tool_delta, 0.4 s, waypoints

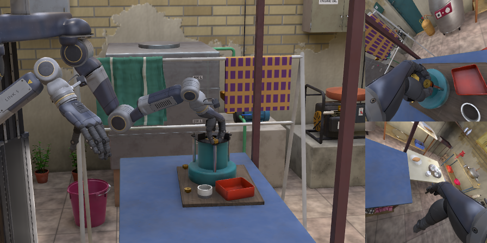R -253 403 1226, 0 100 0, 88 0 -47, 96, tips 15 -12 123, 21 106 124, 4 106 125, -13 107 122, -28 104 102. L 122 534 1740, 1 100 -1, -74 0 -67, 18, tips 16 -28 124, 24 -60 125, 6 -61 125, -10 -43 56, -22 -42 51. Base. Camera 735, 0 26 97, 100 1 0

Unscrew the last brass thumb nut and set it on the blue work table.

R500500500500500500500 L500502500501499416485t500497500i499504499m500504499r500500500l501500500 B500500500
